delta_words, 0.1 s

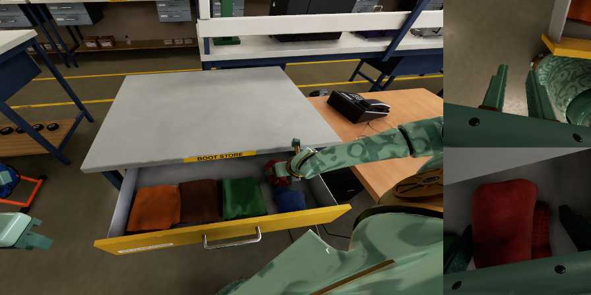R 237 577 377, -7 89 44, 99 0 14, 100. L -393 405 83, 0 100 1, 100 0 2, 24. Base. Head -31 49. Camera 1259, 0 75 66, 100 0 0

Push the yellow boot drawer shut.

R right 2 away 1 L right 0 B500500500
